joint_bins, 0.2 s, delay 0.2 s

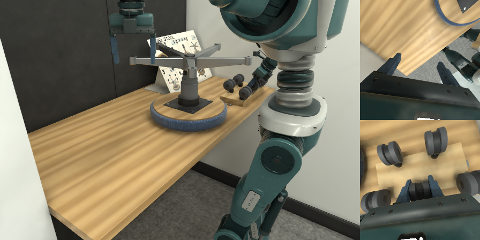R joints 26 99 -100 120 145 28 -54, 231 -461 63, 54 -5 -84, -9 -100 0, 41. L joints 115 55 -112 119 -78 82 1, 391 220 317, 0 0 -100, -87 -49 0, 93. Torso joints 493. Base. Camera -108 818 507, 45 -77 -45, -86 -50 1

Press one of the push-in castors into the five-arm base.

124 149 141 144 136 117 117 57 128 128 128 128 128 128 128 216 128 128 128 128
